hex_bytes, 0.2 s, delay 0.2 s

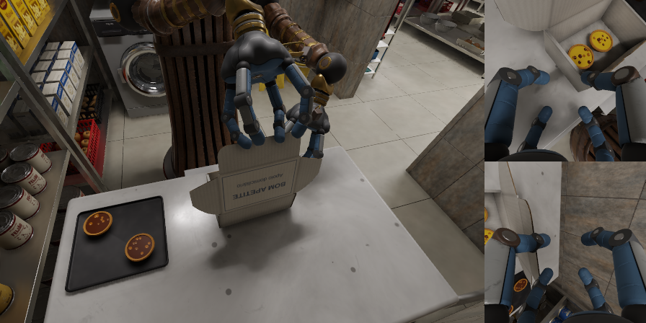R 64 293 318, 22 63 -75, -51 -58 -64, 78, tips 0 -48 178, 50 0 179, 0 50 179, -49 2 178. L 169 535 469, -33 77 -55, -77 -56 -31, 79, tips 0 50 179, 49 0 178, 0 -49 178, -49 0 178. Base. Camera 595, 3 76 65, 100 -4 0

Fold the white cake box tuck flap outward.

7827817E57848987FE94F8007F48018008008008008008008008008008047FE806800800800977800800800800800800800800800800800800800800800
